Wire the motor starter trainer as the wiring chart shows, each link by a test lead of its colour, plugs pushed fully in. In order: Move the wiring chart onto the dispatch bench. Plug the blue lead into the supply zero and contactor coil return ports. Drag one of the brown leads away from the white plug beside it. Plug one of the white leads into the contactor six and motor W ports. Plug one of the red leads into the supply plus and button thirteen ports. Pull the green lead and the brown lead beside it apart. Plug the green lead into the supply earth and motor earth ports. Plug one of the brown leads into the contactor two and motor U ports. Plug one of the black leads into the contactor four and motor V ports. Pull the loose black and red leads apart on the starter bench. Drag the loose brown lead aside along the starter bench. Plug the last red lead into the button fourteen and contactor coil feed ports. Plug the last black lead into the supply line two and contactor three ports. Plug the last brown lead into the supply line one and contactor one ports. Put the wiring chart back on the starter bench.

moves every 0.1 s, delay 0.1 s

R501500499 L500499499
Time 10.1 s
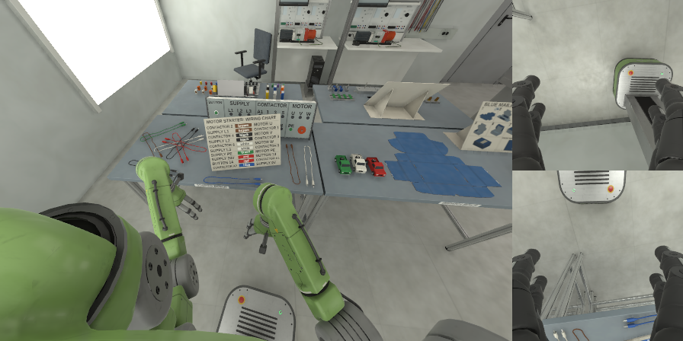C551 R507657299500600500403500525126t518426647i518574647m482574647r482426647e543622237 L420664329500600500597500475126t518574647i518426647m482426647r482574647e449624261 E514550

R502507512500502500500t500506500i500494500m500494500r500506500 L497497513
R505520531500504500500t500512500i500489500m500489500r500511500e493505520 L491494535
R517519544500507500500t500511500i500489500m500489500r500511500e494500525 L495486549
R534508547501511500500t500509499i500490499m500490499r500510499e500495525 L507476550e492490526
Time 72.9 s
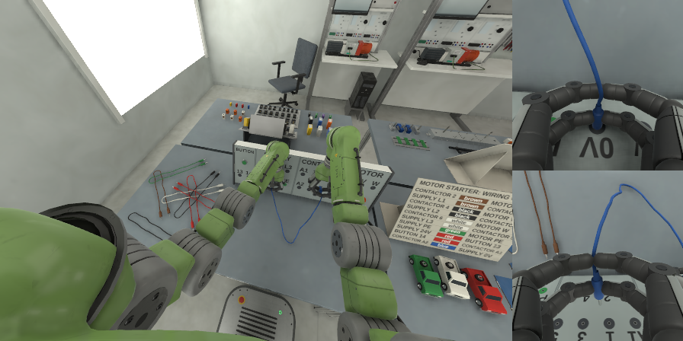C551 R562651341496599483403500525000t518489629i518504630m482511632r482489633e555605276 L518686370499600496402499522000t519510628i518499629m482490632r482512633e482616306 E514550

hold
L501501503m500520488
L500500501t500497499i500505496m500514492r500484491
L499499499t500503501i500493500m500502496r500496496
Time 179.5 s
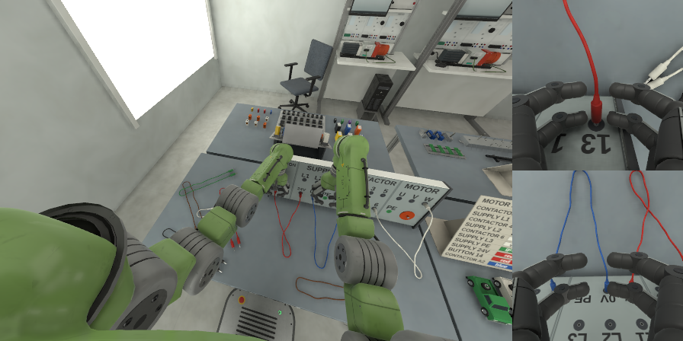C551 R566654332496598483403500525019t518482631i518518631m482518630r482483631e555608268 L521688363497599487403501525022t518519631i518481631m482481631r482519631e484613305 E514550

L499501494i500505500m500505500
Lt500496500i500505500m500505500r500494500
Lt500497500i500505500m500505500
Lt500497500r500499499
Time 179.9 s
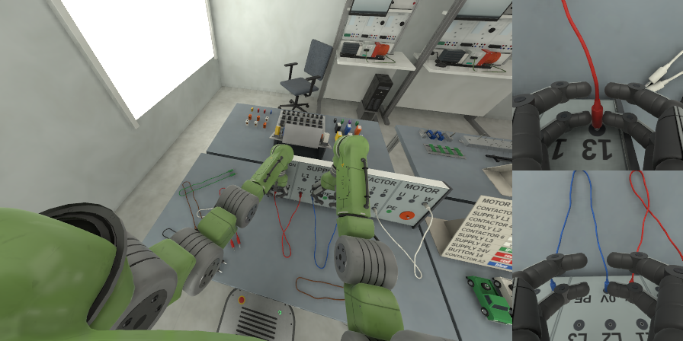C551 R566654332496598483403500525019t518482631i518518631m482518630r482483631e555608268 L521688362496599486403500525011t518514631i518486631m482486631r482513631e484613304 E514550

Lt500501499i500502499m500502499r500497498
Lt500499497i500505496m500506495r500492495
Lt500494496i500511494m500513493r500485493
Lt500491495i500513492m500515491r500483490
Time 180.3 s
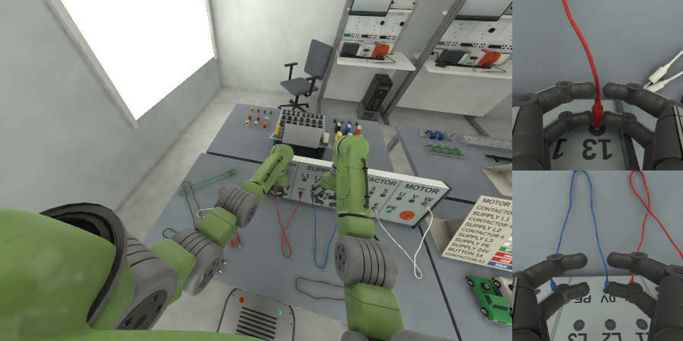C551 R566654332496598483403500525019t518482631i518518631m482518630r482483631e555608268 L521688362496599486403500525006t518512630i518490630m482488631r482512631e484613305 E514550

Lt500495498i500508496m500513494r500485493
Lt500494498i500510495m500515492r500483491
L499499499500501500500
L500500500t500494497m500516491r500482490
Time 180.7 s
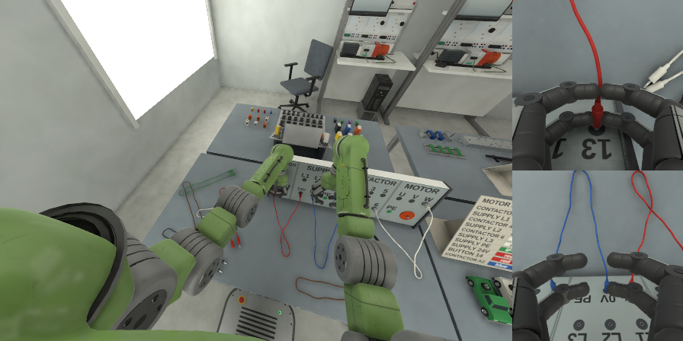C551 R566654332496598483403500525019t518482631i518518631m482518630r482483631e555608268 L521688362496599487403500525000t518509628i518494628m482489630r482511631e484613305 E514550

L500500501t500493496i500511493
L501500503
L501500504
L501500505m500517491
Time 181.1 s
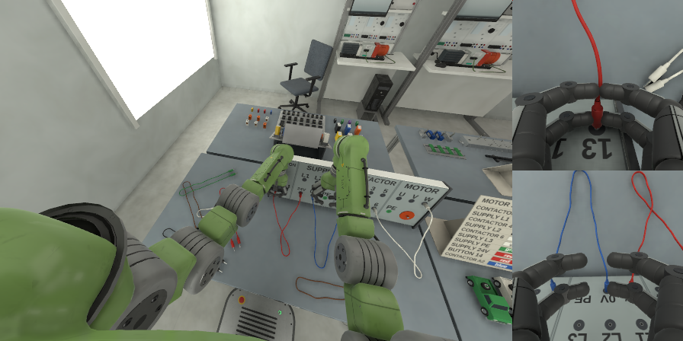C551 R566654332496598483403500525019t518482631i518518631m482518630r482483631e555608268 L521688363496599486403500526000t518508629i518494629m482489630r482511631e484612306 E514550

L501501505
hold
hold
hold
